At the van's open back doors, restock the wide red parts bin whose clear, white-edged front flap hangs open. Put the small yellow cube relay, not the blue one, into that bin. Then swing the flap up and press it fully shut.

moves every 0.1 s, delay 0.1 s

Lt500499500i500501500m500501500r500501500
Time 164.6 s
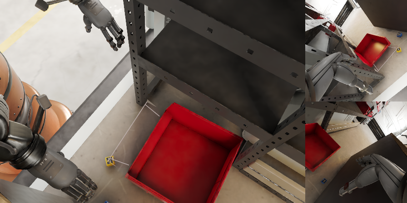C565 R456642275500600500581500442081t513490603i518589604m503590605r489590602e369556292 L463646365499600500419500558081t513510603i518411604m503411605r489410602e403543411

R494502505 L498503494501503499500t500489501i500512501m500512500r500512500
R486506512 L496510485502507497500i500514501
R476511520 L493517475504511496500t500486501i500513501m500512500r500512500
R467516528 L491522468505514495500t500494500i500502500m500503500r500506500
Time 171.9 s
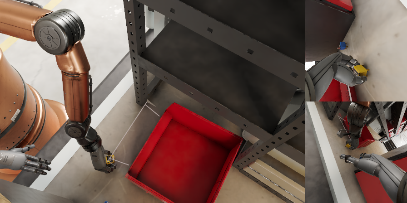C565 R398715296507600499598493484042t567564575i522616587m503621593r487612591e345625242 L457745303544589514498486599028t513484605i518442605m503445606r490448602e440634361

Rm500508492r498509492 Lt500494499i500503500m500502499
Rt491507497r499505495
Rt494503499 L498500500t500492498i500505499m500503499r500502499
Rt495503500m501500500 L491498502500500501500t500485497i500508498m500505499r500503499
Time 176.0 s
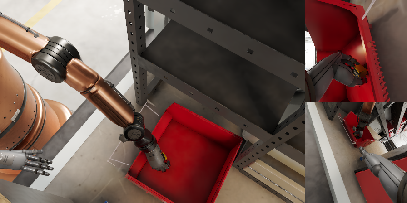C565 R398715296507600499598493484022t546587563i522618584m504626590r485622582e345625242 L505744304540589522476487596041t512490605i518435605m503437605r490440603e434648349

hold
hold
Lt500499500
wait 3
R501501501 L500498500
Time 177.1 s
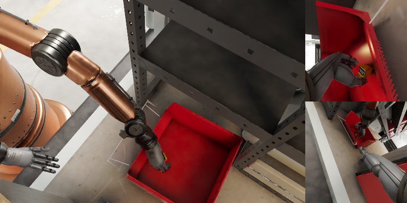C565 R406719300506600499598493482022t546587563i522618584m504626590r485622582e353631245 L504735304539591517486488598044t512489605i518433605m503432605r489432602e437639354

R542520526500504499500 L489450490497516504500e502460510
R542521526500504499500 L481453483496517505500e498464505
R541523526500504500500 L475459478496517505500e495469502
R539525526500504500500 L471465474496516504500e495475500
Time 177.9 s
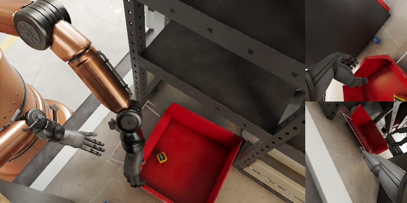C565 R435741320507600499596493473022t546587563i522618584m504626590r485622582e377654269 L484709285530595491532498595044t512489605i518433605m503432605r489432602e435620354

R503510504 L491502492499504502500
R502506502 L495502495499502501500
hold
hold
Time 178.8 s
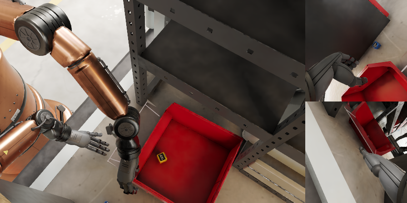C565 R439746320506600498596493472022t546587563i522618584m504626590r485622582e378658272 L482713282528595489536500593038t512486605i518436605m503436605r490435602e436624353

R517502491500500498500 L505520498t500495500i500505500m500505500r500505500
R515494492499500497500 L504518498t500496500i500505500m500505500
R512487494499500496500 L503513499t500496500i500505500m500505500r500504500
R508481496499500495500 L502507500t500495500i500505500m500505500r500504500
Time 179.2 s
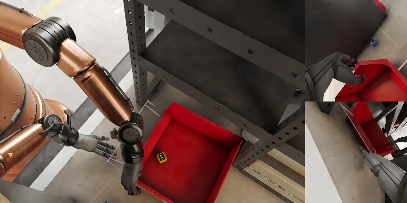C565 R445745316509600497596491472022t546587563i522618584m504626590r485622582e379658273 L484720281528595489536500593029t513482605i518441605m503441605r490440602e436631351

R505479496498500495500 Lt500495500i500505500m500505500r500504500
R506480496498500494500 Lt500495500i500505500m500505500r500504500
R509481495498500492500 Lt500495500i500505500m500505500r500504500
R511484494498500492500 Lt500495500i500505500m500505500r500504500
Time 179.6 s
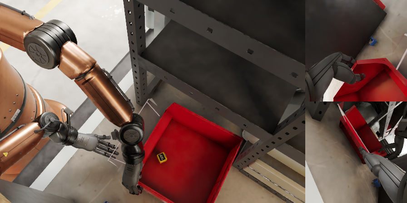C565 R448737315517598495594482473022t546587563i522618584m504626590r485622582e378654271 L484721281529595489536500593018t513477605i518447605m503446605r490444602e436633351

R512486493498500494500 Lt500495500i500505500m500506500r500504500
R512489493498500495500 Lt500495500i500506500m500506500r500504500
R511491494499500496500 Lt500494500i500506500m500506500r500504500
R509493494 Lt500494500i500506500m500500499r500504500
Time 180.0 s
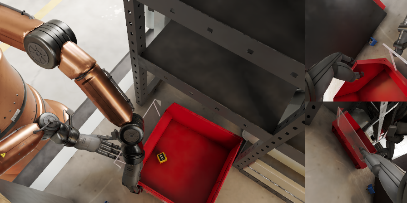C565 R454731311526596492592472473022t546587563i522618584m504626590r485621582e378651270 L484721281529595489536500593005t513470605i518454606m503452606r490449602e436633351

R508495494500500499500 L500500501t500494500i500505500r500505500
R506498495499500499500 Lt500492497i499505498m500505498r500510500
R504499495 Lt503477489i498514493m500510497r500504499
R504499495 Lt506464477i498521488m501514494r501507497
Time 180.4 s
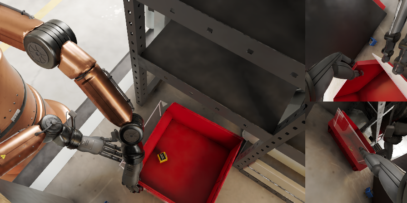C565 R457730309528596491592471474022t546587563i522618584m504626590r485622582e378651270 L484721281529595489536500593000t512469605i517457605m503455605r489453604e436633351

R504499494 Lt507460473i499522487r502510496
R504499495m499503496 Lm501512493r502508497
R504499494m499504495 L499499500500500500500i499522487r501508496
R505499492m498505494 Lm499513493r501509496
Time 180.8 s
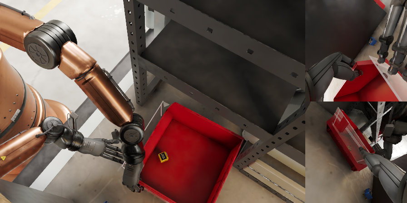C565 R458730308528596491592471474022t546587563i522618584m505625590r486621582e378651269 L485721281529595489536500593000t511467604i517458605m504455605r489453603e436633351

R505499491m498505493
R506499491m497505492 L497499501
R506499490m496506491r497501499
R505499491m495506490r496501498
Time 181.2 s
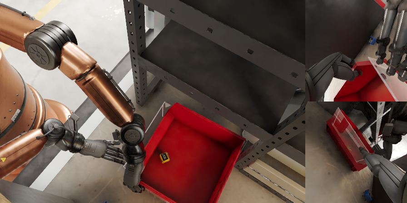C565 R459730306529595491592470475022t546587563i522619584m507625591r488621583e378650269 L485721281530595489536500593000t510467604i517458605m503455605r488453603e436634351

R504499492501502501500i500502497m495507490r495502498 Lt510462475i498521488
Rm494506489r495502497
Rm493507490
R501499494m493508490r495501499 Lt508470484i498516492m501510495r502508497
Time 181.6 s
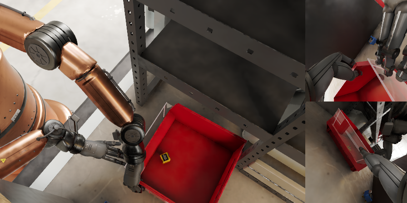C565 R460730306529595491592470475022t546587563i522618584m507625587r487620584e378651269 L485721281530595489536500593000t510467604i518458605m503455606r488452603e436634351

R493498497m492507492r494503495 Lt503489496i499506497m500504498r501503499
R483496500m492510488 Lt500501500i500499500m500499500r500499500
R471494505m492506494r498502496e500482496 Lt499503500i500497500m500497500r499497500
R461493510m498501501r502500500e504468500 Lt500504499i500494500m500494500r500495500
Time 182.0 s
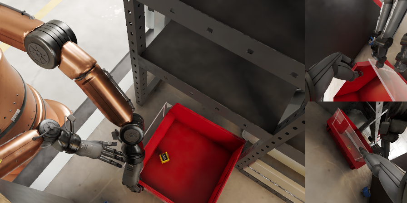C565 R455729306529595491592470474026t546587563i522618584m500633578r482622580e376650267 L484721281529595489536500593002t510470605i517457605m503454606r489452603e436633351

R459491511m503496507r503499502e507465505 Lt501515499i500481500m500484500r500489499
R461490510m504496507e505469506 L499497500t502526500i500476501m500476500r501480499
R470492507m504497505e504477506 L496488501t502533500i500465500m500472500r501472500
R480494505e503485505 L493476503t502527500i500472500m500471500r501474501
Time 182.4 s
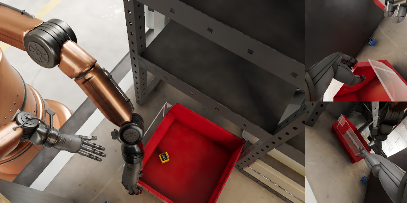C565 R437725311529595492592470474025t546587563i522618584m503630584r485622582e379635269 L483719282529595489536500593048t511492605i518432606m503431606r489432603e436631352

R489497502 L490464508t501518498m500479499r500481499
R496499501500500501500 L489456514i500491498m500488499r500488498
L491456522i500496499
L494462528e494459523
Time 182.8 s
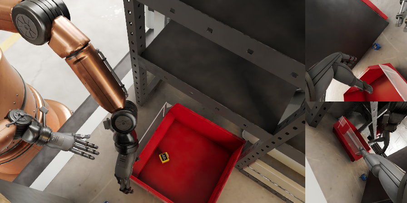C565 R434724311528596492592471473024t546587563i522618584m504629585r485622582e379633270 L480705286529595489536500593081t513510603i518413605m503411605r489413602e435617356

L497472526r500498500e494470519
L498481518
L499491509
hold
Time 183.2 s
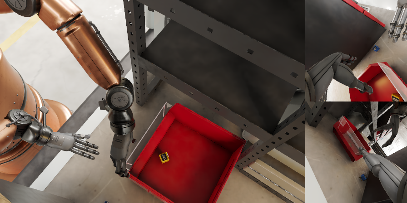C565 R434724311528596492592471473024t546587563i522618584m504629585r485622582e379633270 L479693296529595489536500593081t512510603i518412604m503410605r489410602e433603365

L499500500
hold
hold
hold
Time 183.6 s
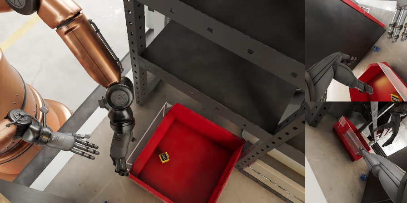C565 R434724311528596492592471473024t546587563i522618584m504629585r485622582e379633270 L478694296529595489536500593081t512510603i518412604m503410605r489410602e433603365

hold
hold
hold
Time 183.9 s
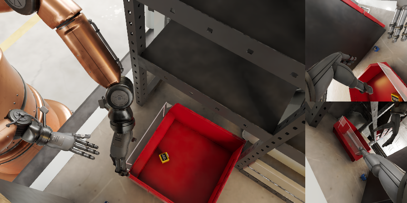C565 R434724311528596492592471473024t546587563i522618584m504629585r485622582e379633270 L478694296529595489536500593081t512510603i518412604m503410605r489410602e433603365

hold
hold
L500499500
hold
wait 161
done
